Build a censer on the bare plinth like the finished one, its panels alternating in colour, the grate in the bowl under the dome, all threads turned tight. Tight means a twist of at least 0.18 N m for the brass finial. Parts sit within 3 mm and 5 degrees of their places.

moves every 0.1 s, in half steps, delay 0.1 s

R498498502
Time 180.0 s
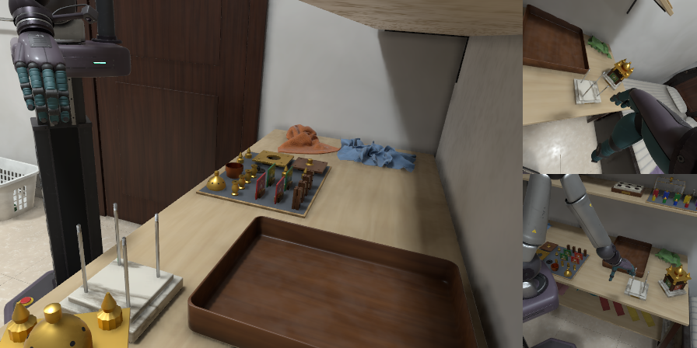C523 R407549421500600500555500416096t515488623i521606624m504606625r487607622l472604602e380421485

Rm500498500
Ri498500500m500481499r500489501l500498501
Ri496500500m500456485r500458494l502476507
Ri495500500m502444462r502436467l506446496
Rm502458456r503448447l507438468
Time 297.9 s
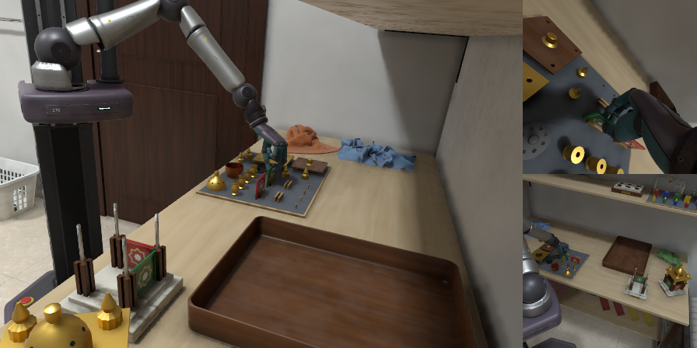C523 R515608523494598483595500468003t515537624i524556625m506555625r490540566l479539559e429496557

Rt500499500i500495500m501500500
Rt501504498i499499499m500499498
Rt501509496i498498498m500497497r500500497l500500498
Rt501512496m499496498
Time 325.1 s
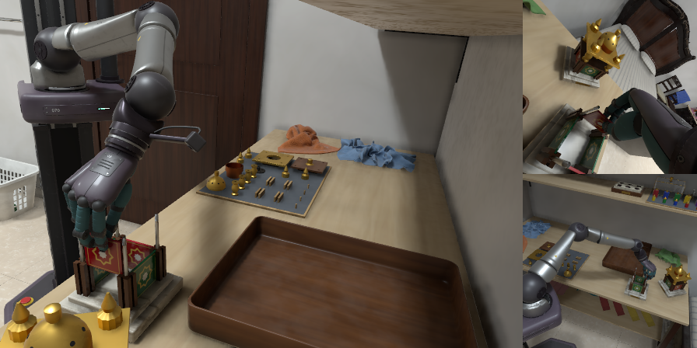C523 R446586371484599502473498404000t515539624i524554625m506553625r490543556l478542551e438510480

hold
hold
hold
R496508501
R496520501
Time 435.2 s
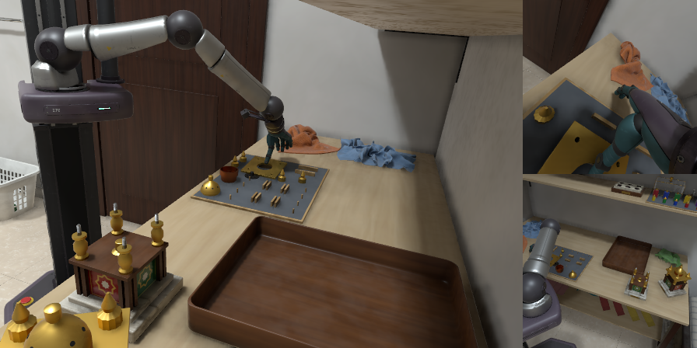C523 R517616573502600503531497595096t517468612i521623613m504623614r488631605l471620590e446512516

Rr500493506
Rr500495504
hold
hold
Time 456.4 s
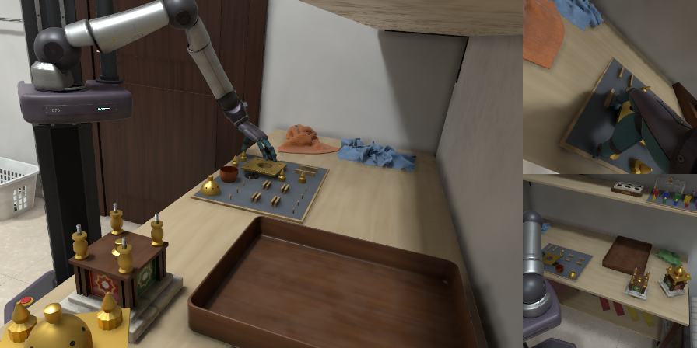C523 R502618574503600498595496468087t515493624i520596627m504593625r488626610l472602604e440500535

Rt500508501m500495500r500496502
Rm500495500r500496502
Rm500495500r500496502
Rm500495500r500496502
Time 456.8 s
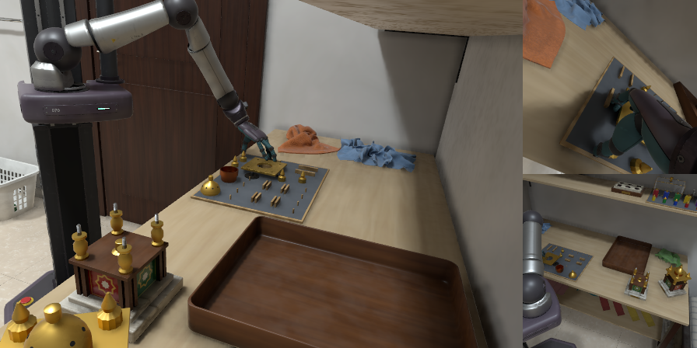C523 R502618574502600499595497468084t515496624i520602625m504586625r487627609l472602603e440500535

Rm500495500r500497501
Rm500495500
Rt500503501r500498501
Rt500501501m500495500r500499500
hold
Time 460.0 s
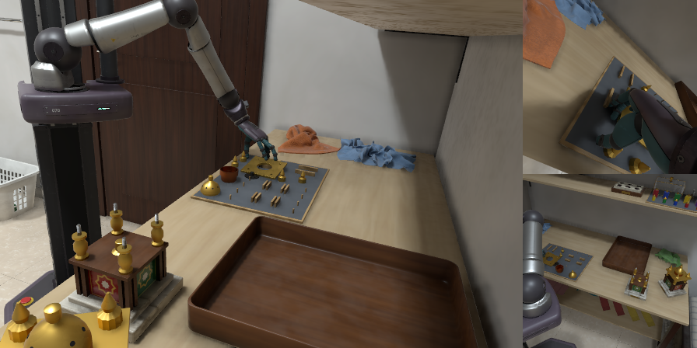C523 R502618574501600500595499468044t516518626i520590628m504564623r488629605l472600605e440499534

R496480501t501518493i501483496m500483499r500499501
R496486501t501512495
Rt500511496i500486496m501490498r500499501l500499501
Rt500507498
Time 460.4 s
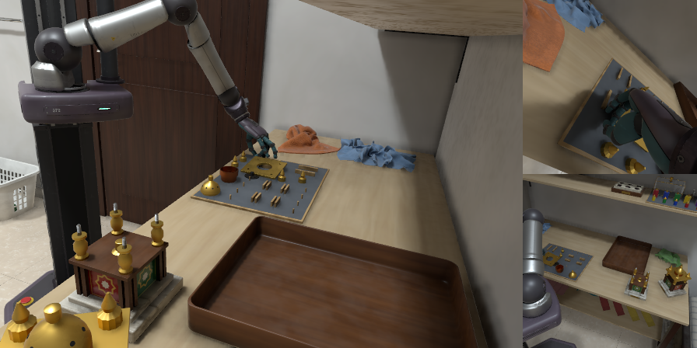C523 R502615574501600500595499469003t517542619i521572625m504548622r488627607l472604603e439497533

Rt498487506i500499501m500504503r500497503l500497502
Rt498485507i500501502r500497503l500499501
Rt498488506r500497504
Ri500497501r500496504l500497502
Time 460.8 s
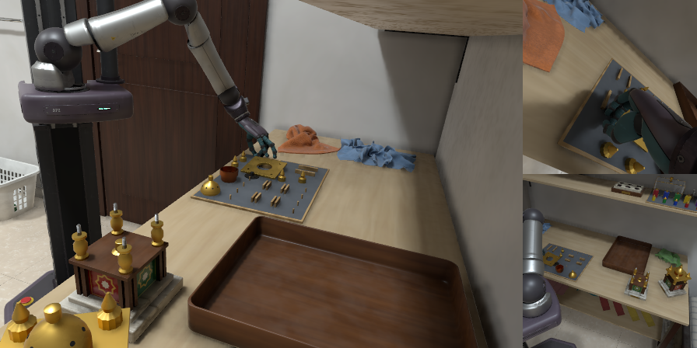C523 R502615574501600500595499469006t516536623i521566625m505549624r488625609l472601604e439497533

Rt500501500i500496500r500495504l500498501
Rt500503500i500495500r500494504l500497501
Ri500494500r499494504l500495502
Rt500498500i501500500m500505501r499487506l500489504
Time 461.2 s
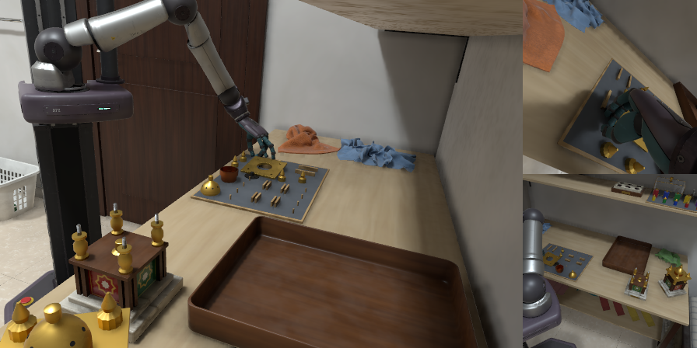C523 R502615574501600500595499469007t515534624i521562625m504550625r488619615l472596606e439497533

Rt500485500i500513500m500521501r500457506l499483503
Rt500473500i500520501m500533501r500478505l500498501
Rt500465500i500534500m500535500r501488503l500512496
Rt500465498i500538497m500540498r500517499l499526489
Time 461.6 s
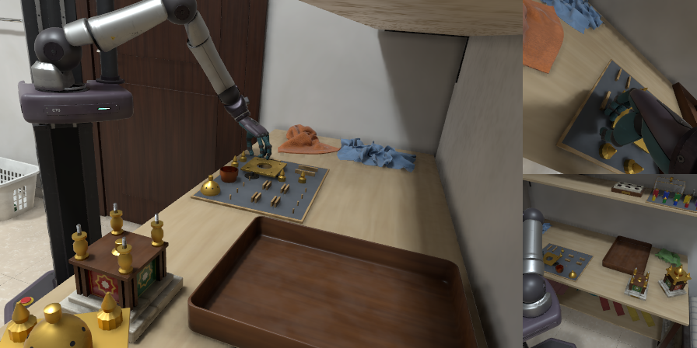C523 R502614574502600499595498469044t515517625i521575626m504575626r487591622l472585610e439496533

Rt500466492i500538489m500537491r501527492l499526485
Rt500472488m500531488r501527489l499524483
Rt499482490r501520489
Rt497491494i500508494m500508495r500511493
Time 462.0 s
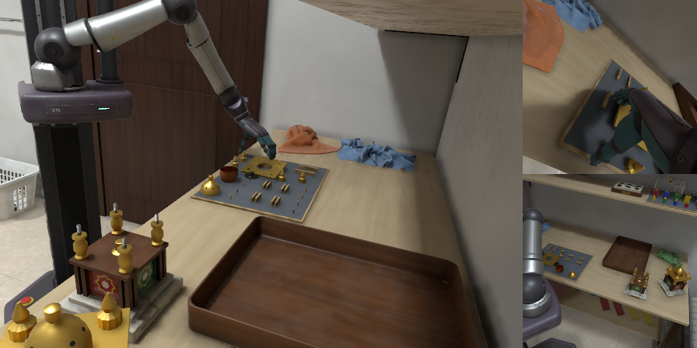C523 R502615574502600499595498469096t516480619i521615619m504615619r488616615l472611598e439497533

Rt500497497r499503498
hold
hold
Rr500499501
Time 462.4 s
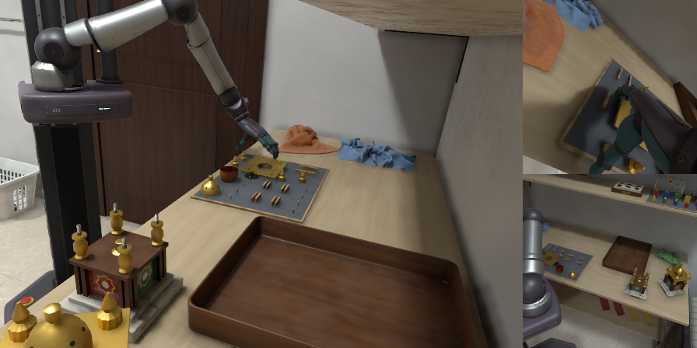C523 R502615574501600500595499469096t515470612i521623613m504623614r487625610l471620590e439497533

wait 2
R498490500
R498482500
R498478500
R498478498
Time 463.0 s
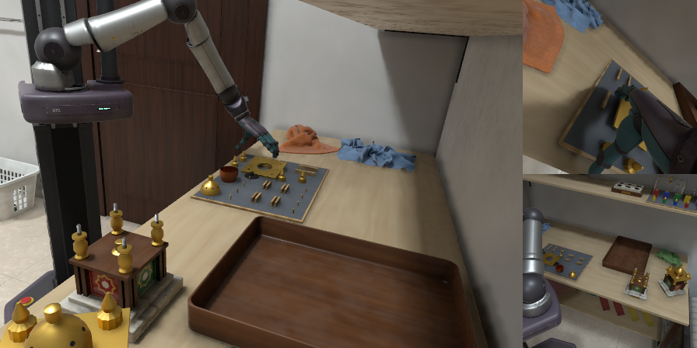C523 R502613574501600500595499469096t515470612i521623613m504623614r487624611l471620590e439496533

hold
hold
hold
hold
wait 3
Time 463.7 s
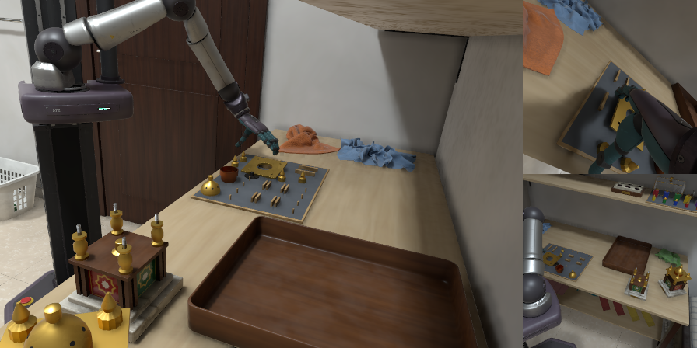C523 R502611574501600500595499469096t515470612i521623613m504623614r487624611l471620590e438494532

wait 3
R500480498r500499501l500499501
R503466493500496500500t500504503i500497502m500498501r500494504l501495504
R510460484500484500500i500490507m500490507r500489508l501490509
R517470475500470500500t500509506i500489508m500489508r500487508l500490508
R524480468500458500500t500508505i500489507m500489508r500488507l500490508
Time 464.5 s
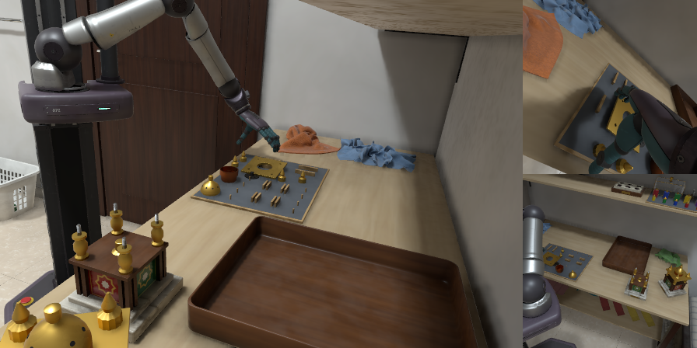C523 R502607573501600500596499471096t515473615i521620615m504620616r487619614l472615594e437491530

R527486466500454500500t500508504i500489506m500488505r500487504l500490507
R526490470500452500500t500505503i500489505m500488503r500488502l501491506
R519492477500450500500t500506503i500490503m500488501r500488501l501491505
R514494482500450500500t500506503i500491501m500487500r500488500l501491504
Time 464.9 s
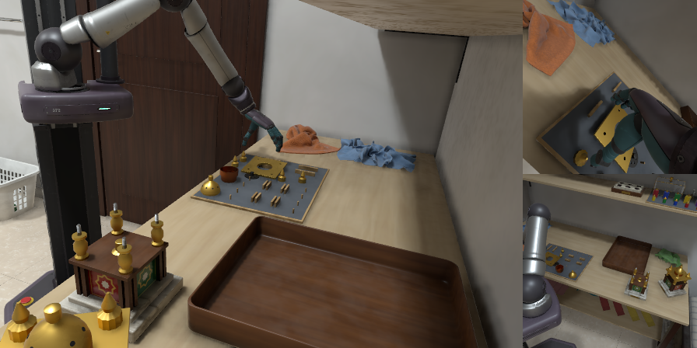C523 R507605568501600500600499495096t515483620i521606624m504605625r487602622l472602603e437489522

R508496487500450500500t500510503i500487500m500487500r500488500l500490504
R508496487500450500500t500510502i500488500m500487500r500489500l500490503
R506496489500450500500t500508501i500487500m500488500r500488500l500491502
R506496489500450500500t500514500i500487500m500489500r500495500l500494500
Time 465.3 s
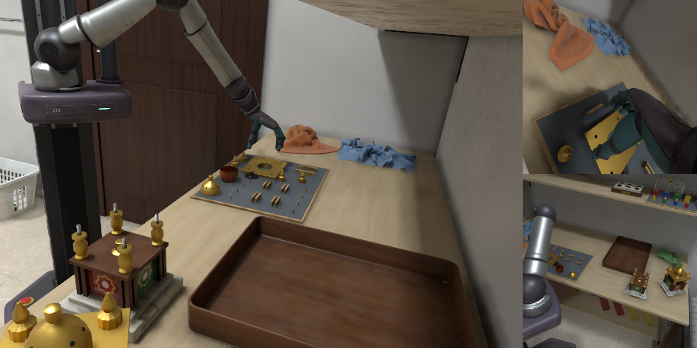C523 R509604566500600499597500524082t515493624i521590625m504589625r488587622l473590609e437488515

R507496491500450500500t500514500i500494500m500495500r500495500l500496500
R507496491502450500500t500513500i500495500m500496500r500497500l500496500
R506496489502450500500t500504500i500499500m500500501
R506496489500448500500t500508500i500493500m500496500
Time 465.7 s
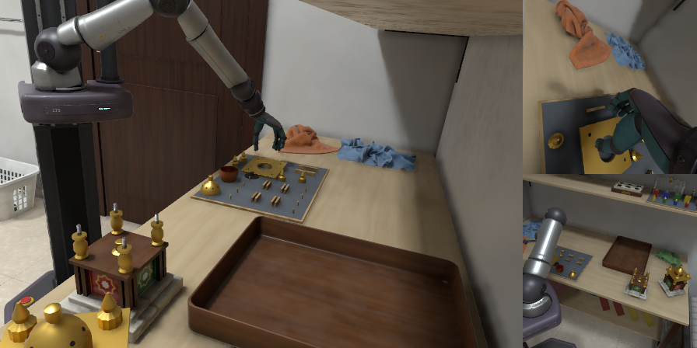C523 R510604564500600499587500550057t515508624i521580625m504579625r488580622l473583609e439494502

R508494489500448500500t500505500i500499500m500499500
R507496491500448498500t500506500
R505496491502448498500t500508500i500498500m500499500
R503498492500448498500t500501500i500501500m500501500
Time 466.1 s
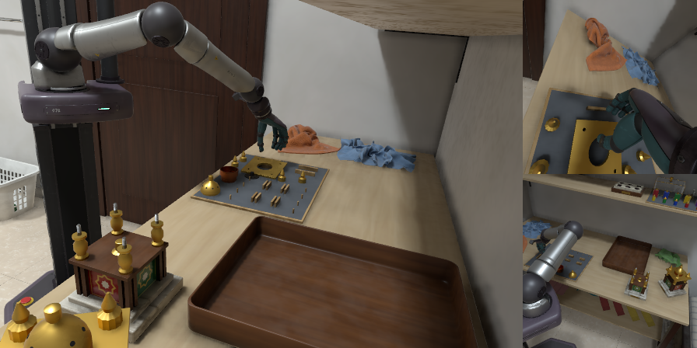C523 R512604562500600500569500572048t515514624i521577625m504577625r488578622l473581609e440511484

R503500492500450500500
R505504491500454500500e505582493
R505510493500460500500
R503524493500474500500
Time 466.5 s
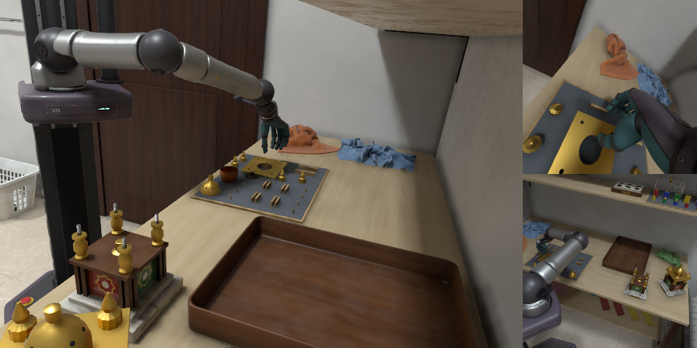C523 R513604561500600500544500590047t515516624i521577625m504578625r488578622l473581609e440529478

R501534496
R500530498
R500516498
hold
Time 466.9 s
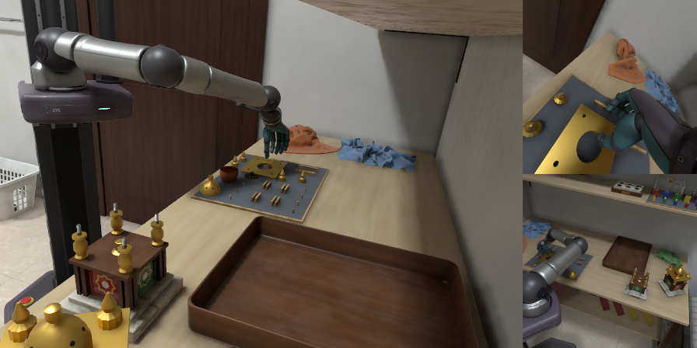C523 R514608560500600500536500593047t515516624i521578625m504578625r488578622l473581609e441533479

hold
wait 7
R498508500
R498518500
R498526500
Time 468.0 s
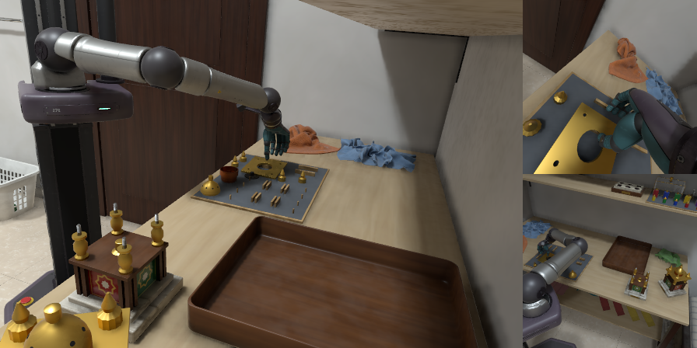C523 R514610560500600500536500593047t515516624i521578625m504578625r488578622l473581609e441534480

R498526500
R498526500
R498524500
R496516501
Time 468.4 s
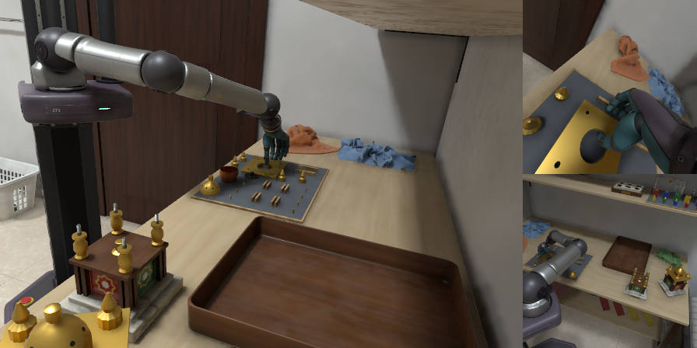C523 R514614560500600500536500593047t515516624i521578625m504578625r488578622l473581609e441537480

R496508501
hold
hold
R498498500t500506500i500494500m500494500r500494500l500495500
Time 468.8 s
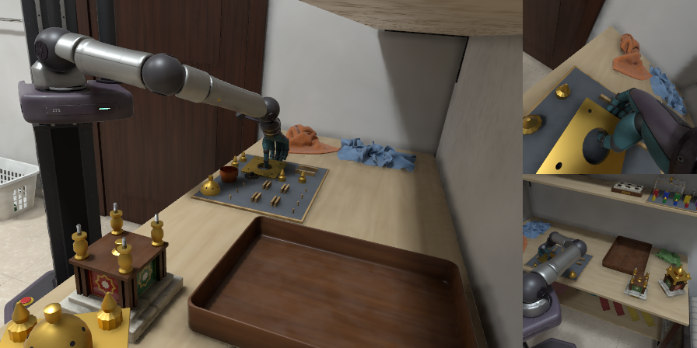C523 R514616560500600500536500593047t515516624i521578625m504578625r488578622l473581609e441538480

Rt500502500i500499500m499500500l500494500
Rt500509499i500496499m500498499l500494500
Rt500504500i500495500m500495500r500495500l500496500
Ri500496500m500492500r500495500l500496500
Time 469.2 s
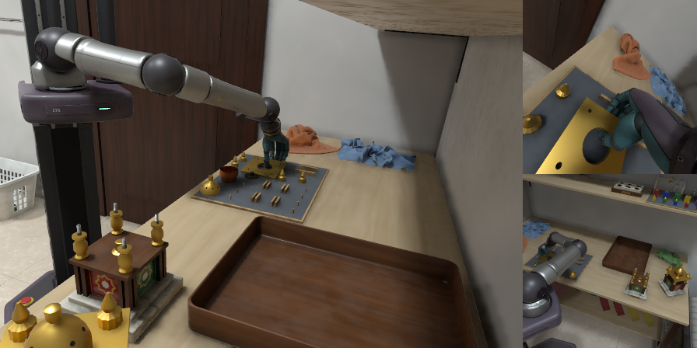C523 R514616560500600500536500593039t515521624i521574625m504576625r488573622l473574609e441538480

Rt500502501i500497501m500496501r500495500l500496500
Rt500503500i500496500m500495500r500500499l500496500
Rt499500500i500498500m500499500r500499499l500496500
Rt500508498i500496499m500497499r500498499
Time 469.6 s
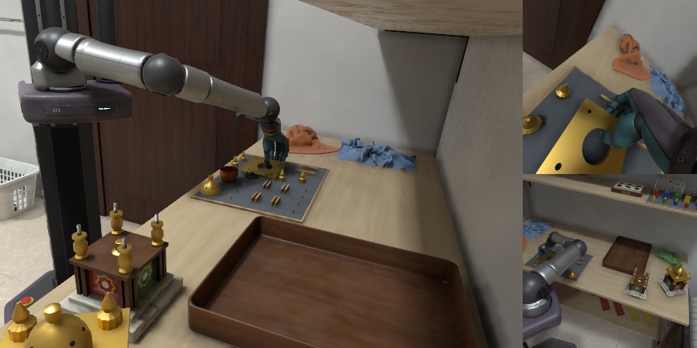C523 R514616560500600500536500593032t515523624i521570626m504570626r487571621l472569609e441538481

Rt501516496i500493498m500496498
Rt502521494i500490497m500494498
Rr500497500
Rt502520495i500489498m500493498l500498500
hold
Rr501496499
hold
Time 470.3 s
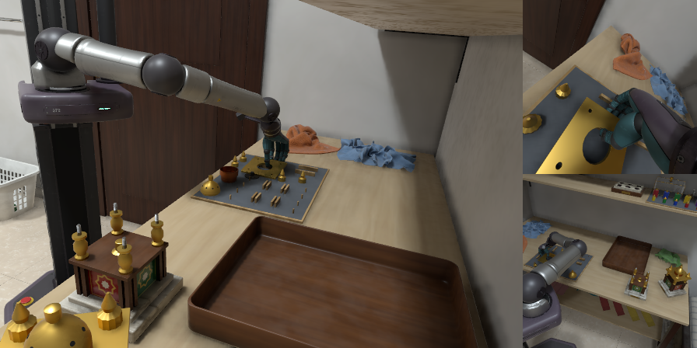C523 R514616560500600500536500593029t515525624i521568626m504569625r488570622l472566610e441538480

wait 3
R496496503
Rt501518495i499491497
hold
hold
R498494500504500499500t502519495
R498490500506500497500
R498486500510500497500t502520495i500490498
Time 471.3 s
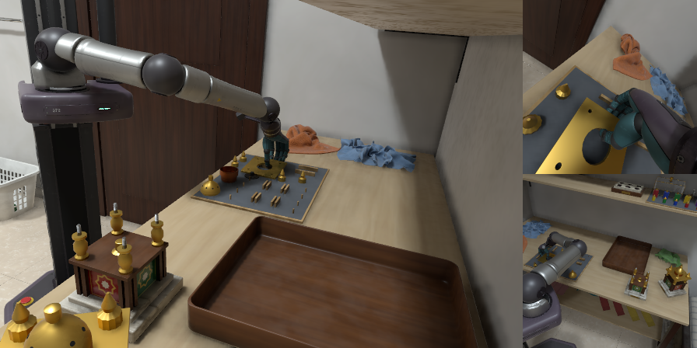C523 R514616560500600500536500593029t515525624i521568625m504569625r488570621l472566610e441538480

R498484500511500494500
R498486502511500494500
R499490506
R500492512
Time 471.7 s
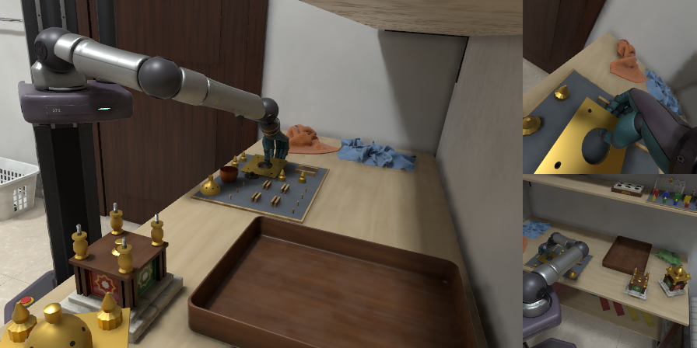C523 R514614560503600506535494593029t516525624i521568625m504569625r488570621l472566610e440539478

R502494514502498500500t501518495i499491497r500498500
R502494516502498500500
R502494514
R502494514t501519495r500497499
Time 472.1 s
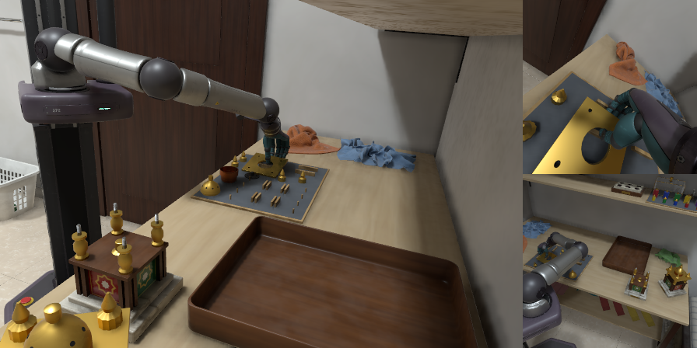C523 R515614562503600507534492594029t516525624i520569625m504569625r488570622l472566610e440540479

R502496514502498500500t501520494i500490498m501494498
R502496516e502514512
R500496516r500498500
R500496516
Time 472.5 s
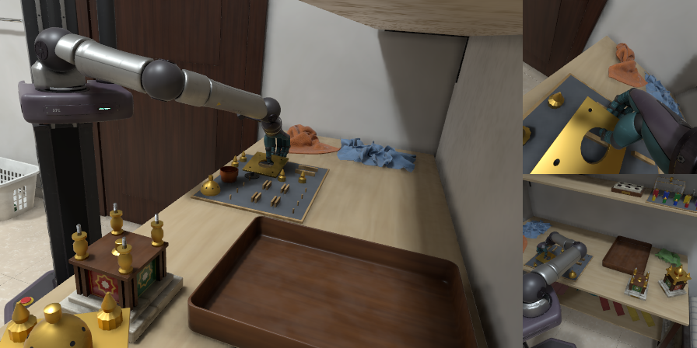C523 R516614565503600508534492594028t516525624i521568625m504568625r488569621l472566610e441541480

R500494516
R503494518500498498500t500519495i500491498
R503494518498498500500
R503496518
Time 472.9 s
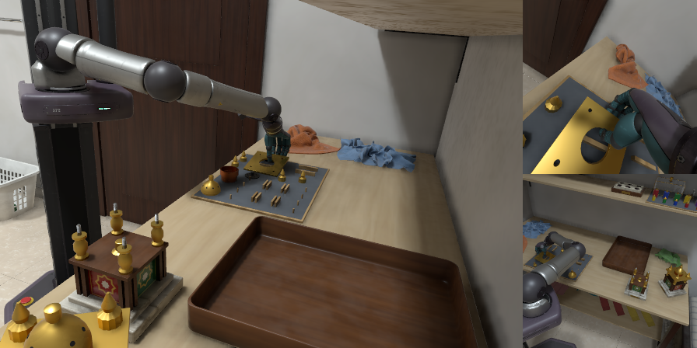C523 R516614568503600508533492594028t516525624i521568625m504568625r488569622l472566610e442542483

R502496516496498501500t500518495i500492498m500496499
R502496516
R502496516496498501500t499517495i500493498m500497499
R503498518
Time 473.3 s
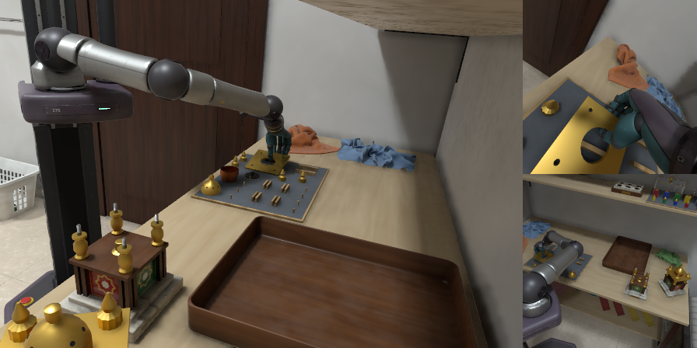C523 R517613570502600506532494595027t516525624i521567625m504567625r488569622l472566610e443541486

R503498518496500501500t499516496i500494499r500497500
R501498518
R502498516496500501500t500517495i499493498
R500498516r500496499
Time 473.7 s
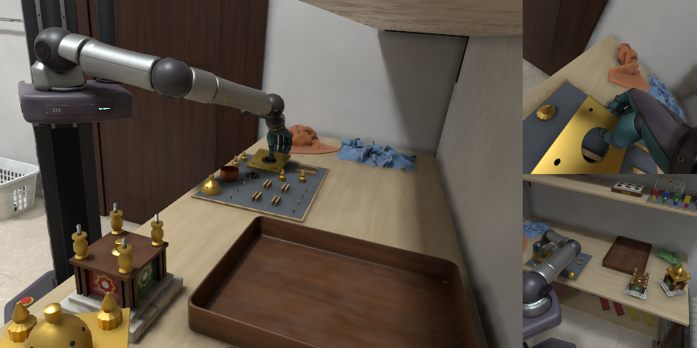C523 R518613572502600504532496595027t516525624i521567625m504567625r487569622l472566610e444540489

R502498516498498500500
R500498516498498500500
R503496518498498500500t500519495i500493498l501499499
R502496516498500500500t500522494
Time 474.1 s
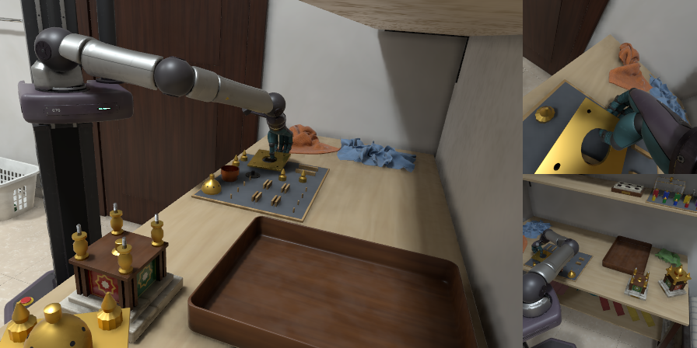C523 R518614575501600502531498595027t515524624i520566624m504566625r487568622l472567609e445540493

Rl501498499
Rr501496499l500499500
R498498500500500500500
hold
hold
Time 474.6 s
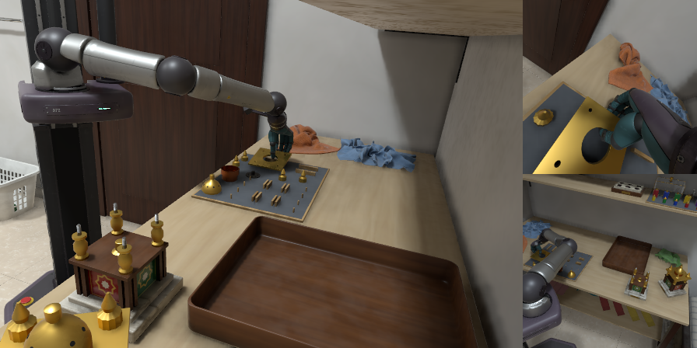C523 R519614576500600501531499595026t515525624i520567625m504566625r488569622l472567609e446540495

Rm500497499
R496496501
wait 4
Rt500519495
hold
hold
R498500502500500500500
R499502504496500501500
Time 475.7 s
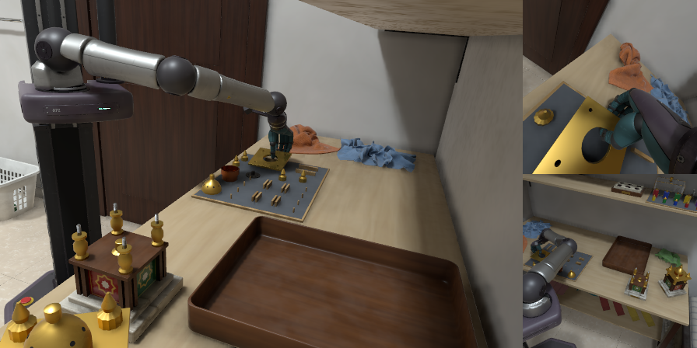C523 R519613576500600501531499595026t515526624i520567625m504566625r488569622l472567609e446540495

R501506506492500503500
R501508506488498504500
R501508506486498504500
R501508508486498504500t500518495m500498499
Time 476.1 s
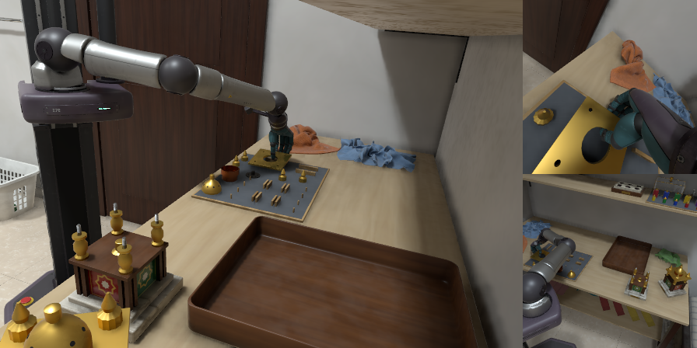C523 R519615576499600497530503595026t515526624i520567625m504566625r488569622l472567609e446539498

R501508508488500504500
R501508506490500503500
R499504504492500503500
R499500504496500501500
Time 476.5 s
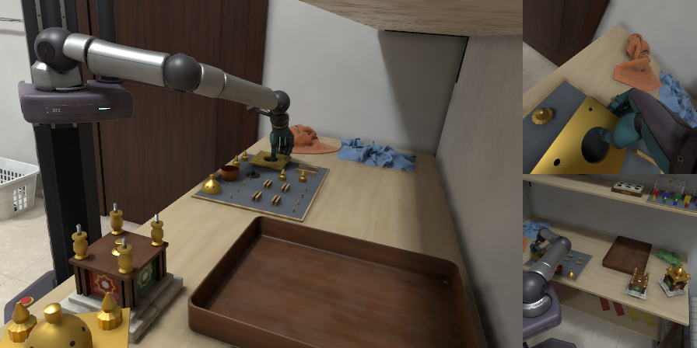C523 R519617576496599489529512595026t516526624i520567625m504566625r488568622l472567609e448539505

hold
hold
hold
hold
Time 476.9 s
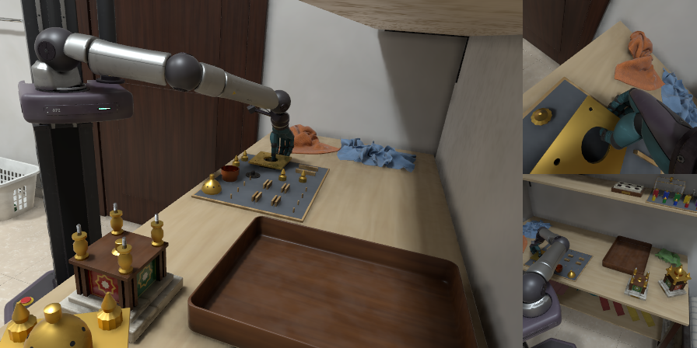C523 R519617577496599487529513595026t516526624i520567625m504567625r488568622l472567609e448538506

R498500498t500514497i500494499
Rt500505499i500498500m500499500r500499500
Rt500499500i500501500m500501500r500501500l500501500
Rt500496500i500503500m500503500r500503500l500504500
R496496501t500495500i500504500m500505500r500505500l500505500
